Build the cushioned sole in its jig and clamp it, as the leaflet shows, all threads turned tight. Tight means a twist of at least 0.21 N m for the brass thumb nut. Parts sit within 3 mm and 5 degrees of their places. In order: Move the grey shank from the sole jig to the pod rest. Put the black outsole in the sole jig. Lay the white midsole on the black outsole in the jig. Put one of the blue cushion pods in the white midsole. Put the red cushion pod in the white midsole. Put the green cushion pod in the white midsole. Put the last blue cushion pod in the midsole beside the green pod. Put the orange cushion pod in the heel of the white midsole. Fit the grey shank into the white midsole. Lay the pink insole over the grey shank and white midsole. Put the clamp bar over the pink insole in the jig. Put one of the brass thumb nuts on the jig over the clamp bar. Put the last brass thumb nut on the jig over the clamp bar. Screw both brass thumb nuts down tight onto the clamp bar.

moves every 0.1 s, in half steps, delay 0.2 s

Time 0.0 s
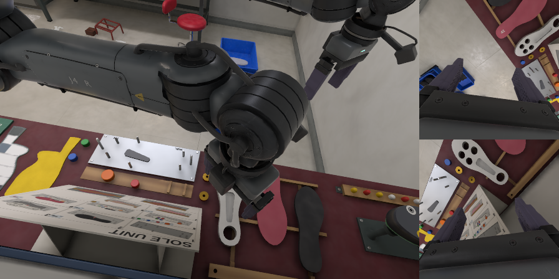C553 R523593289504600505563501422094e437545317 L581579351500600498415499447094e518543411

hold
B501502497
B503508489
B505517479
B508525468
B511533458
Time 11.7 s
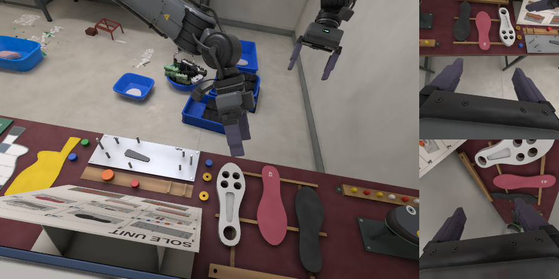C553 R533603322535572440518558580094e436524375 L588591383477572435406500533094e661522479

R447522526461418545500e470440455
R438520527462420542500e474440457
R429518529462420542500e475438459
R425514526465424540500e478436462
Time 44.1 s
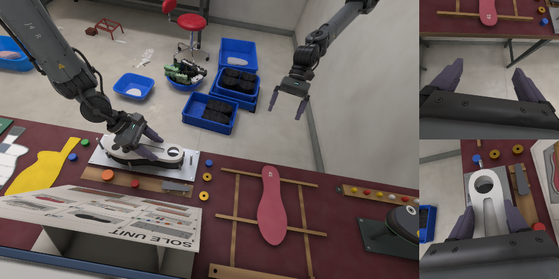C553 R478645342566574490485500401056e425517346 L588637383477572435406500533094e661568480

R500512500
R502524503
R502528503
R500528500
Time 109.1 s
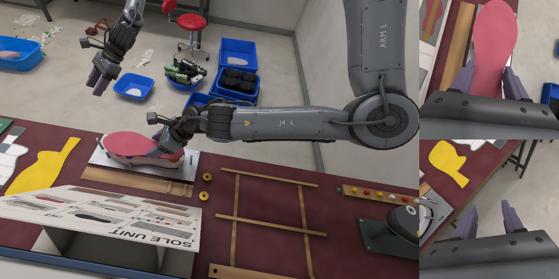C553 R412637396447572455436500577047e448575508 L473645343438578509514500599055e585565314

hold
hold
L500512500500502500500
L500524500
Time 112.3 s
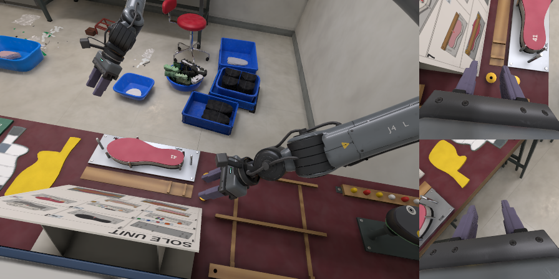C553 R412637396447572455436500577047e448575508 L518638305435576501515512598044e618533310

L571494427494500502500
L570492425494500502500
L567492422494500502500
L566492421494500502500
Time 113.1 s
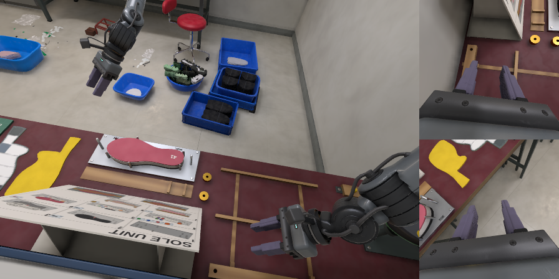C553 R412637396447572455436500577047e448575508 L549635271432573495515521597044e624521312

L546508437497500502500
L530518459497498502500
L516518481
L507510493
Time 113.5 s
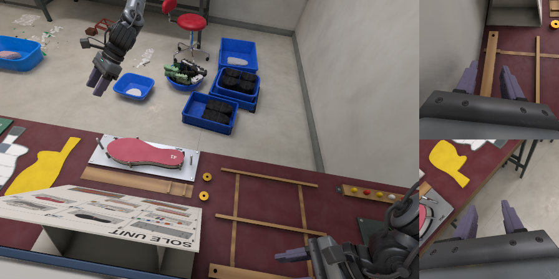C553 R412637396447572455436500577047e448575508 L559636257431572492514524596044e623525311

hold
L502500499
L500500500
hold
L500506500
L500532497
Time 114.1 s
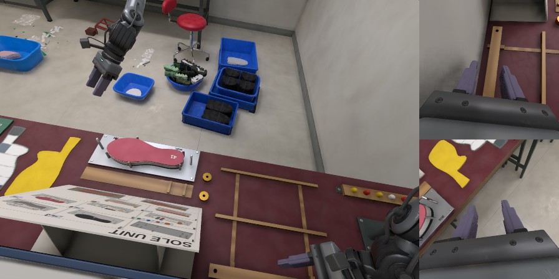C553 R412637396447572455436500577047e448575508 L560637256431572492514524596044e622526311

L504560495500500497500
L502572496
L500570497
L500558500500500500500
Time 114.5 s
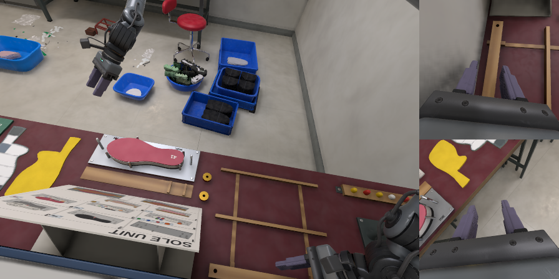C553 R412637396447572455436500577047e448575508 L561646255432573492514524596044e618536311

L500540500
L502518499
hold
L500500500
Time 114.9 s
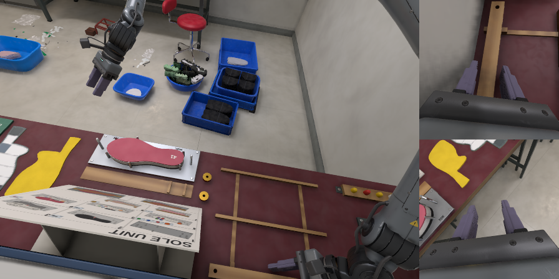C553 R412637396447572455436500577047e448575508 L560657255432573492514523596044e614545312

L500500500500500500460
L500500500500500500460
L500500500500500500460
hold
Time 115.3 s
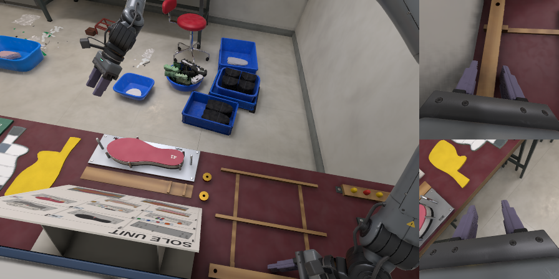C553 R412637396447572455436500577047e448575508 L561657255432573492514524596044e614545312

L500500500500500500468
hold
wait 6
L501468512
L502438530
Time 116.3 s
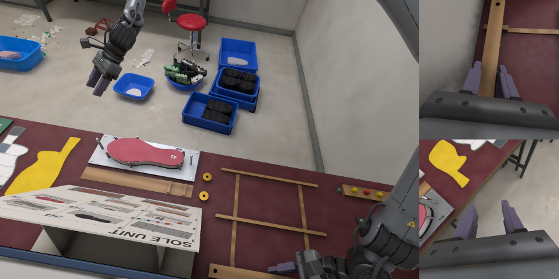C553 R412637396447572455436500577047e448575508 L561657255432573492514524596032e614545312

L508438559
L506456587
L506476604
L507488609
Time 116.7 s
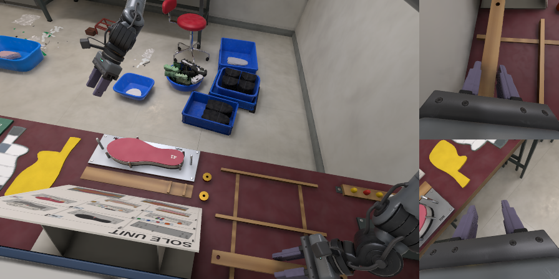C553 R413637396447572455436500577047e448575508 L562646268432573492514524596032e623528312

L501494608
L490492606
L469492601
L452492594
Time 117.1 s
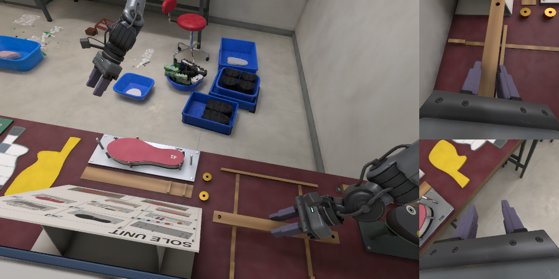C553 R412637396447572455436500577047e448575508 L561644291432573492514524596032e626520313

L436492585
L424492576
L416492565
L410490557
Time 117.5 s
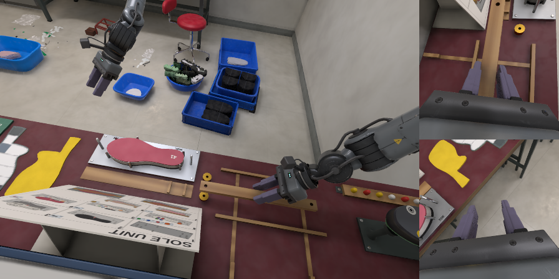C553 R412637396447572455436500577047e448575508 L548642311432573492514524596032e626522314

L406490550
L402492548501500502500e477552495
L401492544
L399492538
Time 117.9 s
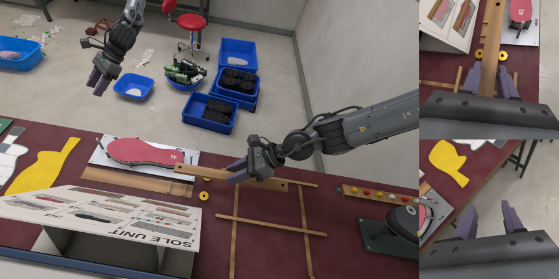C553 R413637396447572455436500577047e448575508 L528640323432573492514523596032e623532313

L401494537
L398492536
L398492536
L398492533
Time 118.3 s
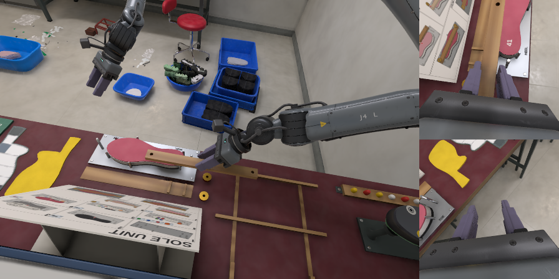C553 R412637396447572455436500577047e448575508 L505639331431572492514523596032e614547313

L398492533
L398492533
L400492535
L404494534
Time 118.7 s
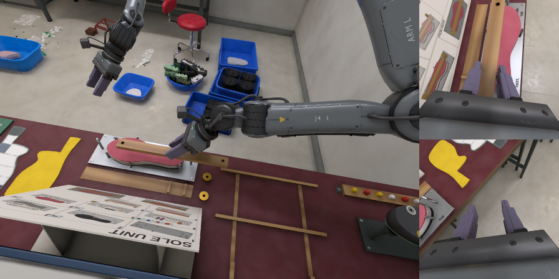C553 R412637396447572455436500577047e448575508 L482637338431572492514523596032e599561315

L427502525
L453512517
L474514509
L485508503
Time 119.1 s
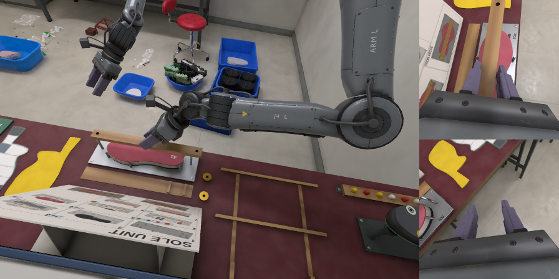C553 R412637396447572455436500577047e448575508 L465638345431572492514523596032e584570318

L493504500
L497502502
hold
hold
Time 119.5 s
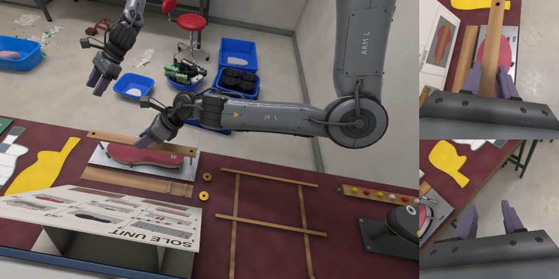C553 R412637396447572455436500577047e448575508 L463639345431572492514523596032e582572319

hold
L502512499
L502526499
L503528500
L501522502
